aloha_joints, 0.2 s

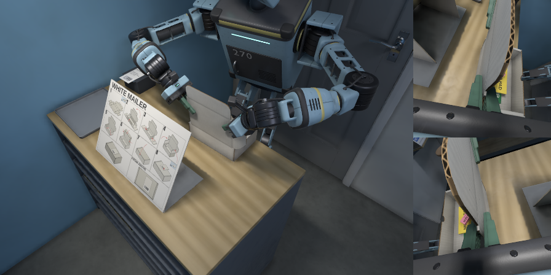R joints 100 43 -72 104 107 -53 -28, 512 -50 163, 5 79 -61, 98 -14 -10, 8. L joints 118 40 -91 85 -46 68 -61, 541 106 173, -18 -70 -69, -98 16 9, 3. Torso joints 404. Base. Camera 1184 434 836, -60 -38 -71, -53 85 -2
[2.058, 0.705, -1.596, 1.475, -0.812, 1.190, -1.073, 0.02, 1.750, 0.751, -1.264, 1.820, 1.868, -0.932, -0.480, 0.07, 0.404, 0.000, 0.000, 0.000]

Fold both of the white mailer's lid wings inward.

[2.055, 0.704, -1.599, 1.476, -0.815, 1.184, -1.072, 0.00, 1.751, 0.753, -1.265, 1.829, 1.862, -0.930, -0.468, 0.00, 0.404, 0.000, 0.000, 0.000]
